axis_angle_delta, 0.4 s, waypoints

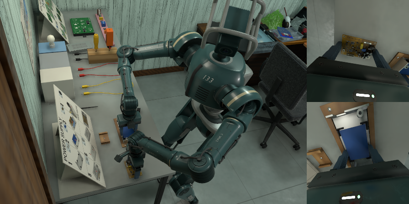R 397 -82 18, -2 0 -100, -99 10 2, 61. L 451 117 12, 1 0 -100, -8 -100 0, 93. Base. Camera 778 715 1129, -38 -60 -70, -90 42 12

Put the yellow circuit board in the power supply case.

right position: -0.1 -0.1 -0.1; rotation: -0.39 0.89 -0.24 0.1; gripper: 7.6
left position: 0.0 0.0 0.0; rotation: 0.30 -0.95 0.05 0.1; gripper: 8.4
base: 0.0 0.0 0.0
